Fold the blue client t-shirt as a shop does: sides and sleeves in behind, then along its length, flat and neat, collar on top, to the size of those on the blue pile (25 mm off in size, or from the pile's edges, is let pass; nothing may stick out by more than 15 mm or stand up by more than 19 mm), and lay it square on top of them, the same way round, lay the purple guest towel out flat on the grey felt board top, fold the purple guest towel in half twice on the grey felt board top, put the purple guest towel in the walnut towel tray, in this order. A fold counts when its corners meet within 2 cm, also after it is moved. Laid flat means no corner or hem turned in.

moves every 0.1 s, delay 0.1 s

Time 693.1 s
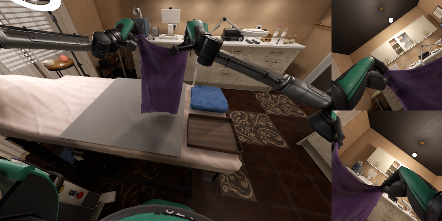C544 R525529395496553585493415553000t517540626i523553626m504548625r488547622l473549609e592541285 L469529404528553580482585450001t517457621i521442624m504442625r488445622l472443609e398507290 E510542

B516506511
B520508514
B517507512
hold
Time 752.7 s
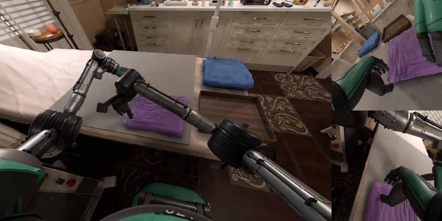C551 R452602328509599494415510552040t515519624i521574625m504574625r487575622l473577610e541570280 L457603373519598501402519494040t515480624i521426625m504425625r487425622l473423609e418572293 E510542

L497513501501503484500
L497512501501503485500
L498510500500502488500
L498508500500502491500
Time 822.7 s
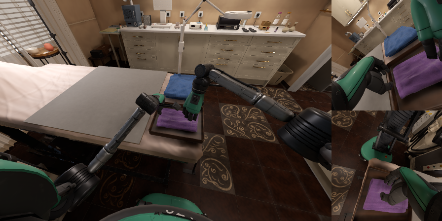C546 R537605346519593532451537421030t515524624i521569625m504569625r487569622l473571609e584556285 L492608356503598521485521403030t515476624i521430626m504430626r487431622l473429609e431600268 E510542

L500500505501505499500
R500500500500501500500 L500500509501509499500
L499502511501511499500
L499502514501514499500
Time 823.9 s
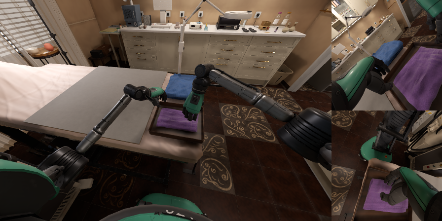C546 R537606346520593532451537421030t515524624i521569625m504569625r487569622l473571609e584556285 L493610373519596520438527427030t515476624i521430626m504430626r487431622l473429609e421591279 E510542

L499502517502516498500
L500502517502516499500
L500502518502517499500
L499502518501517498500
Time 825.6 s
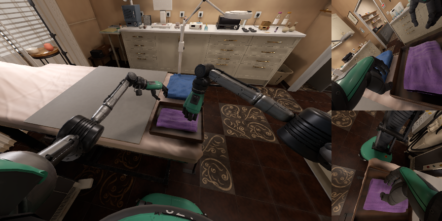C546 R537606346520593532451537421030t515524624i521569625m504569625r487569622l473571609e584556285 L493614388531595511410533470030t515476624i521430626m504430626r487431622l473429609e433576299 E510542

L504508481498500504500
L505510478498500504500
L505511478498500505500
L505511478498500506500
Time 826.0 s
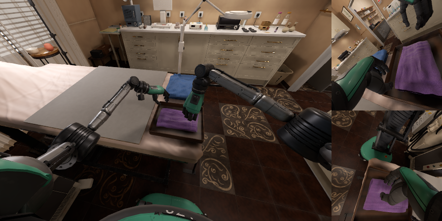C546 R537606346520593532451537421030t515524624i521569625m504569625r487569622l473571609e584556285 L495618380525597508408526469030t515476624i521430626m504430626r487431622l473429609e430581295 E510542

L506510478498500507500
L505511478497500507500
L505513480497500508500
L505514482497501510500
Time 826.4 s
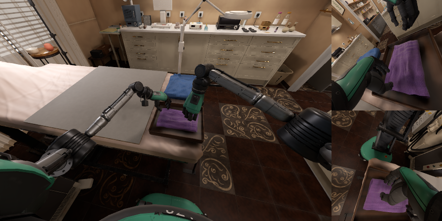C546 R537606346520593532451537421030t515524624i521569625m504569625r487569622l473571609e584556285 L496623371515599505406516468030t515476624i521430626m504430626r487431622l473429609e426584290 E510542

L504515487497501509500
L503515492498500506500
L501513496498500505500
L501509497498500504500
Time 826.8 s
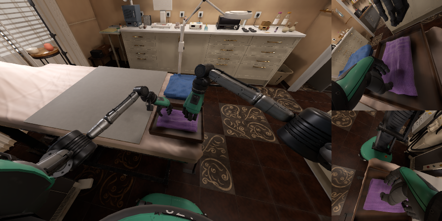C546 R537606346520593532451537421030t515524624i521569625m504569625r487569622l473571609e584556285 L498629366504600502405504469030t515476624i521430626m504430626r487431622l473429609e427585290 E510542

L501504499
hold
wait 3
L500502500
L500504500
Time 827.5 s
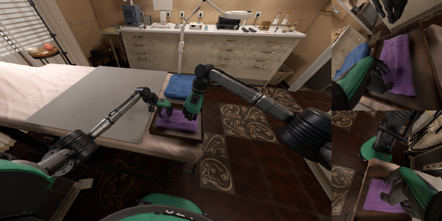C546 R537606346520593532451537421030t515524624i521569625m504569625r487569622l473571609e584556285 L498631365501600500405501469030t515476624i521430626m504430626r487431622l473429609e428585290 E510542

L500505500
L500504500
L500503499
hold
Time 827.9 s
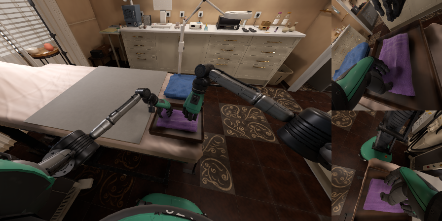C546 R537606346520593532451537421030t515524624i521569625m504569625r487569622l473571609e584556285 L498633365501600500405501469030t515476624i521430626m504430626r487431622l473429609e428585290 E510542

hold
hold
L500500501
L500500503
L501499504
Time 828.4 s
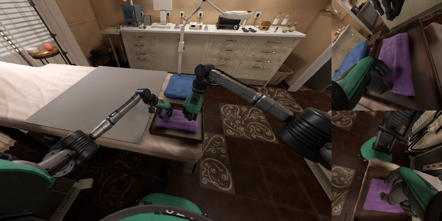C546 R537606346520593532451537421030t515524624i521569625m504569625r487569622l473571609e584556285 L498633365501600500405501469030t515476624i521430626m504430626r487431622l473429609e428585290 E510542

L501500504
L501500504
L501499503
L500499502
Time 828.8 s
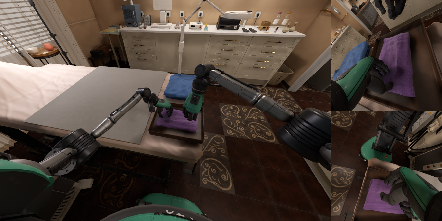C546 R537606346520593532451537421030t515524624i521569625m504569625r487569622l473571609e584556285 L498633367501600500405501469030t515476624i521431626m504430626r487431622l473429609e430585291 E510542

L500500501
hold
hold
L500496500500498500500t501499500
L500492500500497500500t500499500i500502500m500501500r500502500l500502500
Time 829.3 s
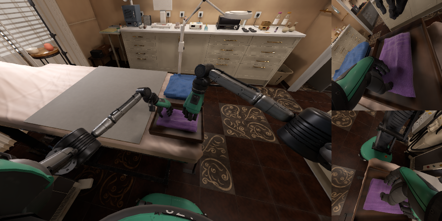C546 R537606346520593532451537421030t515524624i521569625m504569625r487569622l473571609e584556285 L498633368501600500405501469030t515476624i521431626m504430626r487431622l473429609e430584292 E510542

L500486500500494501500m500502500r500501500l500501500
L500483499500492501500t500498500i500502500m500503500r500501500l500501500
L500485500499488502500l500501500
L500490501498485502500t500498500i500502500r500501500
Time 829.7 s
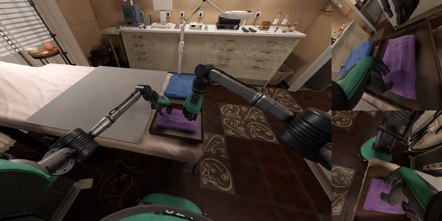C546 R537606346520593532451537421030t515524624i521569625m504569625r487569622l473571609e584556285 L498627367500600500409500459026t515474624i521433626m504433626r487432622l473430609e428584291 E510542

L501495502497484503500l500501500e499498501
L501498504497484503500t500498500m500501500r500502500l500502500
L501499506497484503500
L502499506497484503500t500498500i500501500m500502500r500502500l500502500
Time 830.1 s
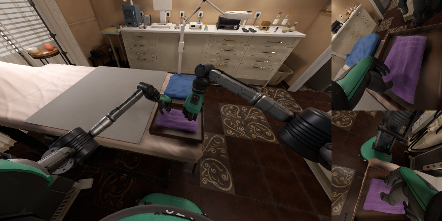C546 R537606346520593532451537421030t515524624i521569625m504569625r487569622l473571609e584556285 L498625369497600496420495440023t515472625i521434626m504434626r487434622l473432609e428584292 E510542

L501499508497484503500
L501499509497484503500t500498500i500502500m500502500r500502500l500501500
L501499510497484503500l500501500
L502499511496484503500i500502500m500502500l500502500
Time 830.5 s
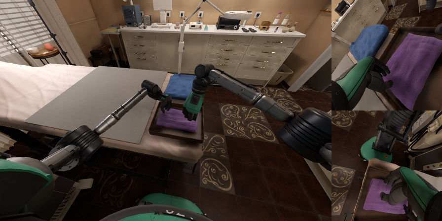C546 R537606346520593532451537421030t515524624i521569625m504569625r487569622l473571609e584556285 L498625372495599490437489423019t516470624i521436626m504436626r487436622l473433609e432583293 E510542

L502499513496484503500
L502499513497484503500i500502500r500501500l500502500
L501499513497484503500t499499500l500501500
L501500513497484503500t499498500m500501500r500502500l500501500
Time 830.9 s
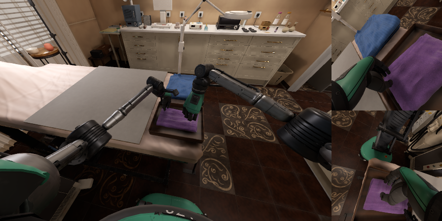C546 R537606346520593532451537421030t515524624i521569625m504569625r487569622l473571609e584556285 L499625377494598483457482412017t516470625i521438626m504438626r487437622l473436609e439581297 E510542

L502499513498486503500
L502499511498488502500t500499500i500501500
L501499508498490502500t500499500m500501500
L500500506499493501500
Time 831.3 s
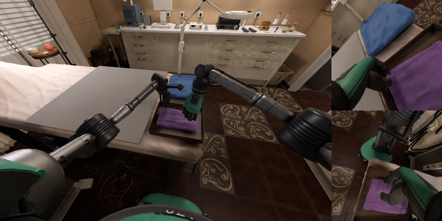C546 R537606346520593532451537421030t515524624i521569625m504569625r487569622l473571609e584556285 L500625382495597477476477406014t515468625i521439626m504439626r487438622l472436609e446577300 E510542

hold
L500500501500499500500
hold
hold
L499504500501500500500
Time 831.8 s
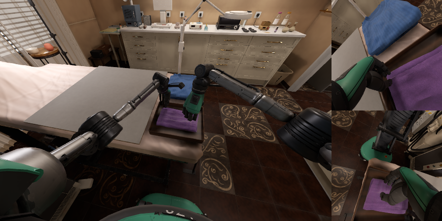C546 R537606346520593532451537421030t515524624i521569625m504569625r487569622l473571609e584556285 L500625383495597476480476405013t515467625i521439626m504439626r487438622l472436609e449575301 E510542

L499509500
L499512500502500500500
L499512501
L499511501502500500500
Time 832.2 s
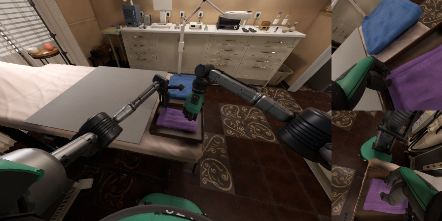C546 R537606346520593532451537421030t515524624i521569625m504569625r487569622l473571609e584556285 L500628383495597478480477405013t515467625i521439626m504439626r487438622l472436609e449576300 E510542

L500510500
L500507500501500499500
hold
hold
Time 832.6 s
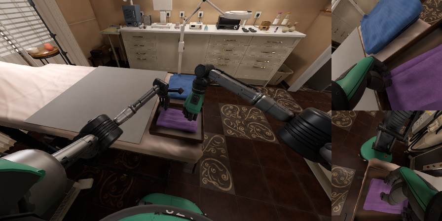C546 R537606346520593532451537421030t515524624i521569625m504569625r487569622l473571609e584556285 L500632383495598479480479404013t515467625i521439626m504439626r487438622l472436609e449577300 E510542

hold
hold
L500501500
L500502500
hold
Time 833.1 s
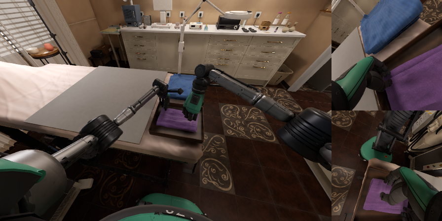C546 R537606346520593532451537421030t515524624i521569625m504569625r487569622l473571609e584556285 L500633383496598480480479404013t515467625i521439626m504439626r487438622l472436609e449577299 E510542

hold
L500500499
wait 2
L500501500
L500502500
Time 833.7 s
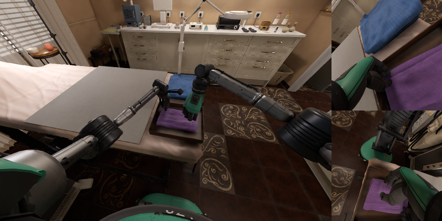C546 R537606346520593532451537421030t515524624i521569625m504569625r487569622l473571609e584556285 L500633383496598480480479404013t515467625i521439626m504439626r487438622l472436609e449578299 E510542

L500502500
hold
hold
hold
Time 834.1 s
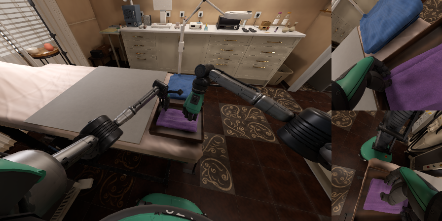C546 R537606346520593532451537421030t515524624i521569625m504569625r487569622l473571609e584556285 L500634383496598480480479404012t515467625i521440626m504439626r487438622l472436609e449578299 E510542

L500501500i500500499
L500502500
L500502500
Li500499500
Lm500499500
hold
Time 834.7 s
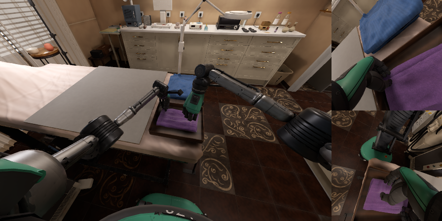C546 R537606346520593532451537421030t515524624i521569625m504569625r487569622l473571609e584556285 L500634383496598480480479404012t515467625i521440625m504439625r487438622l472436609e449578299 E510542

hold
L500502500i500499501
L500503500
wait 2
L500502501498500501500t501498500i500501500m500501500r500502500l500502500
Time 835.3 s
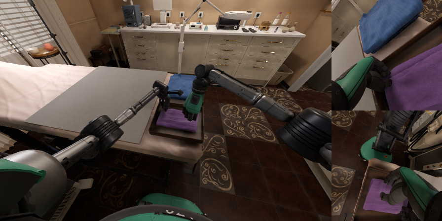C546 R537606346520593532451537421030t515524624i521569625m504569625r487569622l473571609e584556285 L500635384496598480480479404012t515467625i521440625m504440625r487439622l472436609e449578299 E510542

L500502503495500501500t501495499i500502500r500506500l500507500
L500502504494500501500t501493498i500503499r500506500
L500501504494500501500m500501500r500505500l500505500
L500501504493500502500
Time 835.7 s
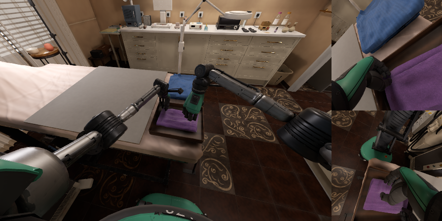C546 R537606346520593532451537421030t515524624i521569625m504569625r487569622l473571609e584556285 L500635384495596474480473406006t515463624i521443625m504442624r487444622l472443609e453574301 E510542

L500501503492500502500
hold
hold
hold
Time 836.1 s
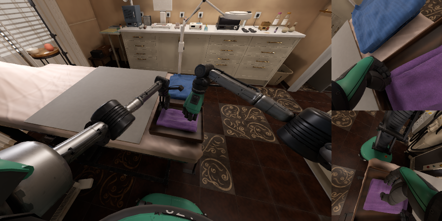C546 R537605346520593532451538421030t515524624i521569625m504569625r487569622l473571609e584556285 L500635385493594467481466408001t516461623i521444624m504444624r487446622l472444609e461566305 E510542

Lt500499500
hold
Li500501500
Lt500499500r500501500l500501500
L499501500498500500500
L499498500t500498500m500498501
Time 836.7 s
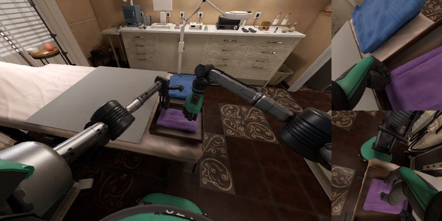C546 R537605346520593532451537421030t515524624i521569625m504569625r487569622l473571609e584556285 L500635386493594467481466408000t516460623i521445624m504445624r487446622l472444609e460566305 E510542

L500496500
L500495500
L500493499i500501500r500501500l500501500
L500493499
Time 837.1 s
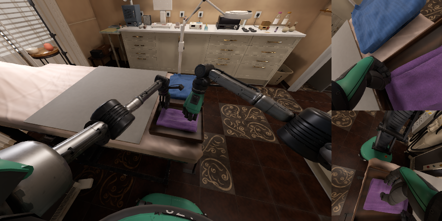C546 R537606346520593532451537421030t515524624i521569625m504569625r487569622l473571609e584556284 L500634385493594466481465408000t516459623i521445624m504443625r487447622l472445609e460566305 E510542

hold
Lt500499500m500501500
Lt499502501i500499501r500503500l500502500
Lt499499501i500502501m500504500r500505500l500505500
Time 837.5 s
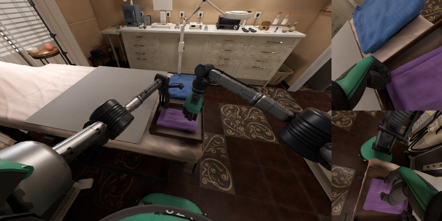C546 R537606346520593532451537421030t515524624i521569625m504569625r487569622l473571609e584556285 L500632385493594465481465408000t516458623i521445624m504444625r487448622l472446609e460566305 E510542

Lt499504501i500499501m500500501r500495500l500495500
L500497500r501496499l501495500
L499495500t500504500i500497500m500497500r500492500l500494500
L499491500t500503500l500496500
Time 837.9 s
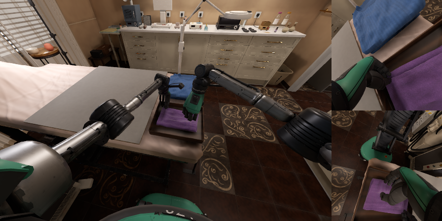C546 R537606346520593532451537421030t515524624i521569625m504569625r487569622l473571609e584556285 L500631385493594465481465408003t515462624i521444626m504444626r488446621l472443609e460566305 E510542

L498489499i500498500m500498500r500496500l500496500
L497487499502500500500t500503500i500497500m500497500r500497500l500496500
L495487500503500500500r500497500
L492487500505500499500t500504500i500496500m500496500r500496500l500497500
